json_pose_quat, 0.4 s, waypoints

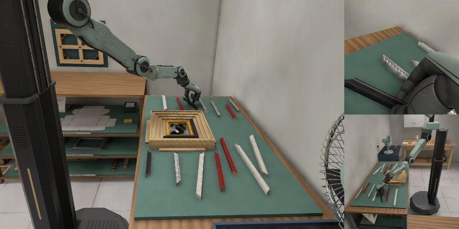R 631 574 38, -2 17 -98, 96 27 3, 3, tips 19 40 149, 22 71 150, 8 52 83, -13 48 74. Base. Camera 404 -972 614, 6 91 -40, 100 -5 4
{"arm": {"position": [0.631, 0.574, 0.038], "rotation": [0.060, -0.602, -0.794, -0.063], "gripper": 0.003, "thumb": [0.019, 0.040, 0.149], "index": [0.022, 0.071, 0.150], "middle": [0.008, 0.052, 0.083], "ring": [-0.013, 0.048, 0.074]}, "base": [0.000, 0.000, 0.000]}

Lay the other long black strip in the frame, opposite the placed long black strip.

{"arm": {"position": [0.631, 0.574, 0.042], "rotation": [0.061, -0.597, -0.797, -0.064], "gripper": 0.000, "thumb": [0.021, 0.058, 0.143], "index": [0.024, 0.055, 0.144], "middle": [0.008, 0.052, 0.078], "ring": [-0.013, 0.049, 0.070]}, "base": [0.000, 0.000, 0.001]}
